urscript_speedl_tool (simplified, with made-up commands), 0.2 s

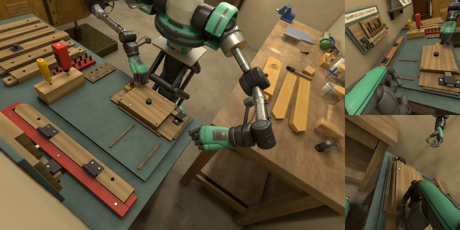R -24 642 704, 7 99 -8, 59 -10 -80, 0, tips 17 35 106, 19 56 108, 7 43 70, -10 41 62, -21 40 56. L 216 526 341, -4 93 36, 100 3 3, 12, tips 18 -28 107, 18 -66 108, 7 -44 74, -10 -40 66, -21 -39 59. Base. Camera 1515, 16 77 62, 98 -21 0

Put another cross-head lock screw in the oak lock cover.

right: speedl(in_tool([0.004, 0.001, 0.007, 0.00, 0.00, 0.00]), a=5)
right: rq_move(255)
right: set_thumb([0.000, 0.000, 0.000])
right: set_index([0.000, 0.000, 0.000])
right: set_middle([0.000, 0.000, 0.000])
right: set_ring([0.000, 0.000, 0.000])
right: set_little([0.000, 0.000, 0.000])
left: speedl(in_tool([0.000, 0.000, 0.000, 0.00, 0.00, 0.00]), a=5)
left: rq_move(223)
left: set_thumb([0.000, 0.000, 0.000])
left: set_index([0.000, 0.000, 0.000])
left: set_middle([0.000, 0.000, 0.000])
left: set_ring([0.000, 0.000, 0.000])
left: set_little([0.000, 0.000, 0.000])
set_base([0.000, 0.000, 0.00])
